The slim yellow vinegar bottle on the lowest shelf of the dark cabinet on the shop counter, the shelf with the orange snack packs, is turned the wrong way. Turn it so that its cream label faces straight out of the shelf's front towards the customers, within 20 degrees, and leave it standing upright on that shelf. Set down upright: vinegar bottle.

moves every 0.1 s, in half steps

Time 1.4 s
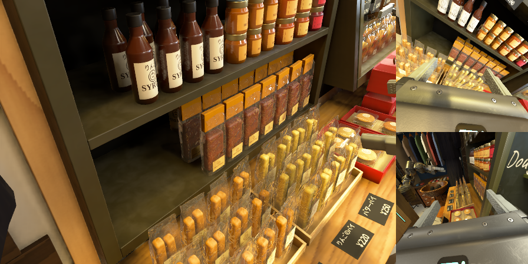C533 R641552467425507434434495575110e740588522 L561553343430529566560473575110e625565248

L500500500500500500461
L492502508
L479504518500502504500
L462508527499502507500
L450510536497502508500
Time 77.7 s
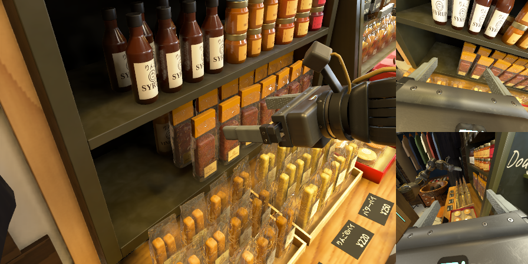C533 R640552467425507434434495575110e740589522 L518562358432538563568500574110e591566268

hold
hold
hold
hold
hold
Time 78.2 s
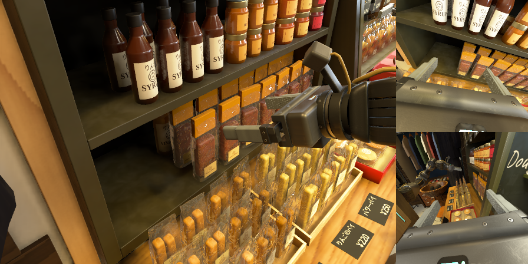C533 R641552467425507434434495575110e740589522 L518562358432538563568500574110e591566268

hold
hold
hold
hold
hold
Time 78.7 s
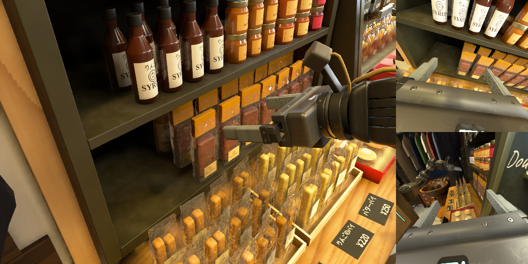C533 R641552467425507434434495575110e740589522 L518562358432538563568500574110e591566268

done
